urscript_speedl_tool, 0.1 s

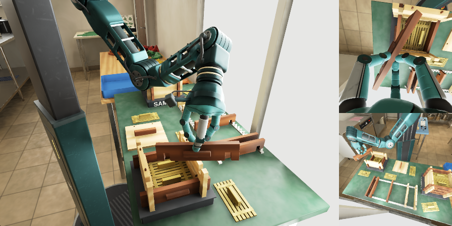R 62 328 414, -15 99 -8, 11 9 99, 8, tips 0 -20 151, 7 4 149, -7 4 148. Base. Camera 562, -1 50 86, 100 2 0

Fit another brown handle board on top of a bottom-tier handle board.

speedl(in_tool([0.118, 0.007, 0.149, -0.06, 0.12, -1.19]), a=5)
rq_move(255)
set_thumb([0.000, 0.000, 0.000])
set_index([0.000, 0.000, 0.000])
set_middle([0.000, 0.000, 0.000])
set_base([0.000, 0.000, 0.00])
